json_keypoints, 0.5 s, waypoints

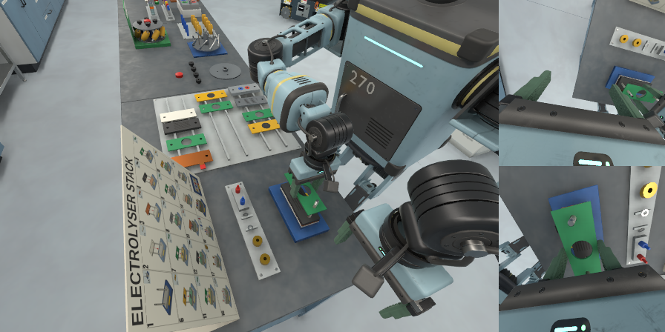R 383 106 103, 0 0 -100, 99 -14 0, 55. L 474 336 226, 0 0 -100, -13 -99 0, 110. Base. Camera 713 333 619, -35 -54 -76, -88 48 6
{"right": {"points": [383.4, 105.6, 223.1, 346.2, 111.2, 103.1, 420.7, 100.6, 103.2]}, "left": {"points": [474.5, 335.5, 346.1, 466.0, 271.3, 226.0, 483.0, 400.2, 226.3]}, "base": [0.0, 0.0, 0.000]}

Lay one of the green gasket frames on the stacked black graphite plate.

{"right": {"points": [382.5, 105.4, 180.0, 338.9, 112.0, 59.6, 428.3, 99.3, 60.4]}, "left": {"points": [474.4, 335.4, 346.6, 465.9, 271.3, 226.5, 482.9, 400.2, 226.8]}, "base": [0.0, -0.2, 0.000]}
